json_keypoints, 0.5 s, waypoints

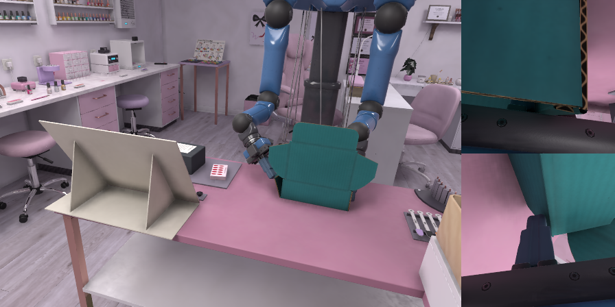R 550 -120 64, 51 63 -59, 2 68 74, 0. L 557 133 31, 63 -2 -78, 3 100 0, 13. Base. Camera 1532 0 546, -89 -24 -39, -28 96 4
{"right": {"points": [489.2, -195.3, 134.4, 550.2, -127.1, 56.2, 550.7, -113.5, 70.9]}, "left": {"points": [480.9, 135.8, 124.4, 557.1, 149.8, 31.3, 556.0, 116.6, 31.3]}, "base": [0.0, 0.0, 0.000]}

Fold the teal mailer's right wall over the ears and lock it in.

{"right": {"points": [486.3, -188.7, 135.8, 554.3, -135.2, 47.4, 555.7, -95.9, 92.7]}, "left": {"points": [480.3, 134.6, 114.0, 557.5, 142.1, 21.9, 556.9, 122.1, 22.0]}, "base": [0.0, 0.3, 0.000]}
